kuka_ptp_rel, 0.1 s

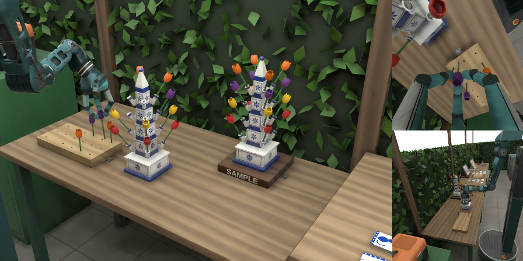R joints -26 7 89 -45 -95 -91, 433 74 185, 7 -5 -100, -40 91 -8, 18, tips 0 -18 152, 16 9 152, -15 8 152. Torso joints 834. Base. Camera -505 -1069 836, 71 54 -45, 60 -80 -1

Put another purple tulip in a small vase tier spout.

PTP_REL {A1 -0.74, A2 -2.68, A3 6.22, A4 -4.70, A5 -0.72, A6 -1.55}
GRIP(3.9)
